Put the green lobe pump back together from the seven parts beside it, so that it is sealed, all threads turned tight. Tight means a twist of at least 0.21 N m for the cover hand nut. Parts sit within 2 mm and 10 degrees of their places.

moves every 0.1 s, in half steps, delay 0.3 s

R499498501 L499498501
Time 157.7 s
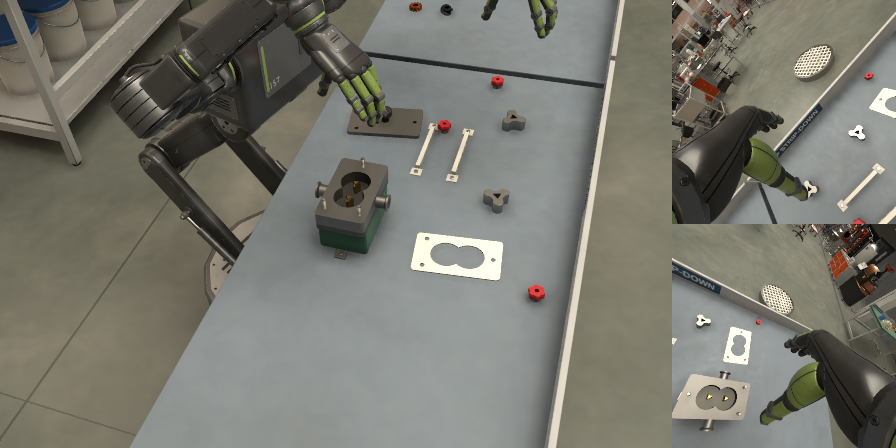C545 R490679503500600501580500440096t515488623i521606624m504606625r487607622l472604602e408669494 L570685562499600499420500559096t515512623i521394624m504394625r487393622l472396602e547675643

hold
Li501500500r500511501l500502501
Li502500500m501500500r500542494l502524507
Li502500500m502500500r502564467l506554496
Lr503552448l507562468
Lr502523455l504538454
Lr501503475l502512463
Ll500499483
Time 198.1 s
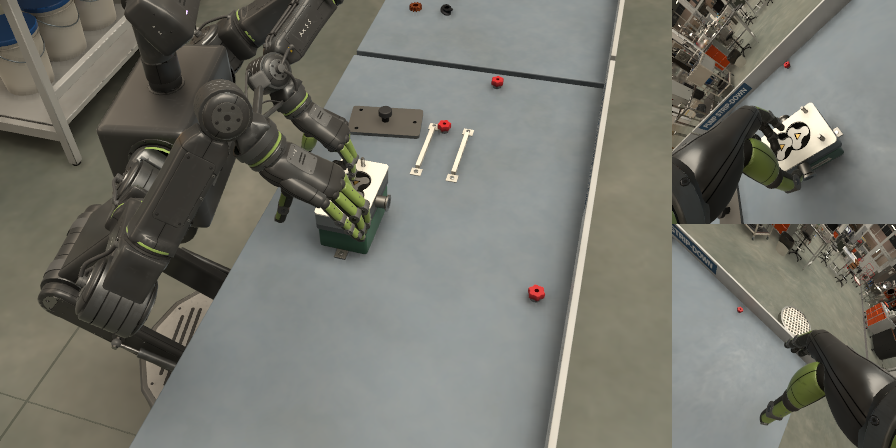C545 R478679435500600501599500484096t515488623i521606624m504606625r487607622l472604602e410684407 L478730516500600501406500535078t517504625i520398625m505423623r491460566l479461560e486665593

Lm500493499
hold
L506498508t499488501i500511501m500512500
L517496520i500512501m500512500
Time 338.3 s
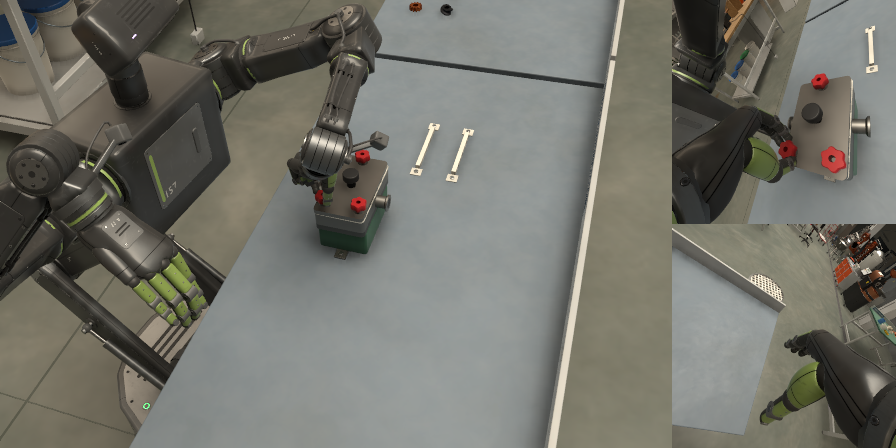C545 R426679406500600501588500452096t515488623i521606624m504606625r487607622l472604602e353684403 L475734503499600500527500404022t515471624i524435625m506434625r490457556l478458551e492677549

Lt501485496i499507498m500508497
L499498501500496500500t500496499i500502499m500502499
L499498501500490500500t500501500i500499500m500499500
L500498503500482500500t500503500i500497500m500497500e499494504
L500498503500470500500t500507500i500494500m500494500r500501501l500500501
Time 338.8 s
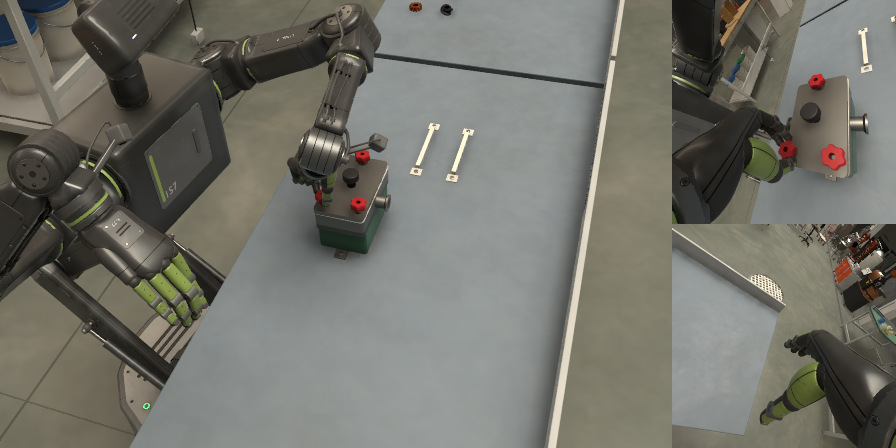C545 R426679406500600501588500452096t515488623i521606624m504606625r487607622l472604602e353684403 L475734503499600500527500404023t515472624i524434625m506433625r490457556l478458551e492677549

L500498503499450499500t501509500i499491500m500492500r500502504l500502504
L500500503499430499500t500506500i500494500m500495500l500501503e509500531
L500500503499410499500i500498500m500499500r500501507l501502505
L499498504499396499500r500501505l500500503e510496566
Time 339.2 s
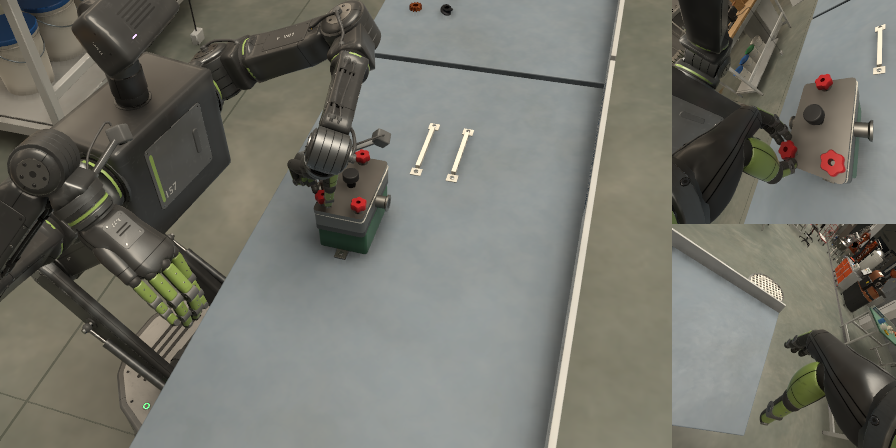C545 R426679406500600501588500452096t515488623i521606624m504606625r487607622l472604602e353684403 L475734503499600500544500410033t515477624i524430625m506428625r490458556l478458551e492676552

L497500506497392500500r500501504l500500503
L499498504497392500500r500500502l500500502e517526593
L499498504500392500500r500500502
L499500504500390500500
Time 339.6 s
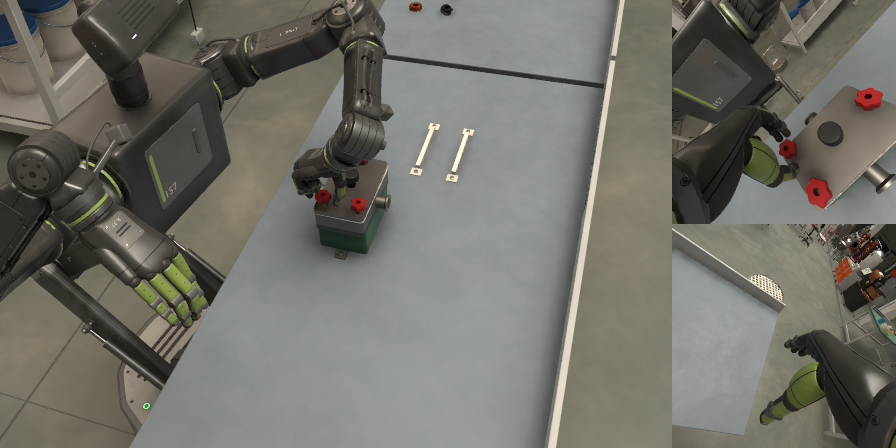C545 R427679406500600501588500452096t515488623i521606624m504606625r487607622l472604602e353684403 L475734503501600500592499461041t515481624i524426625m506425625r490460563l478460556e495676565

L497500503499390499500l501500501
L497498503499392499500e469472591
L497498503499394499500
L497498503499396499500l500501501e447438557
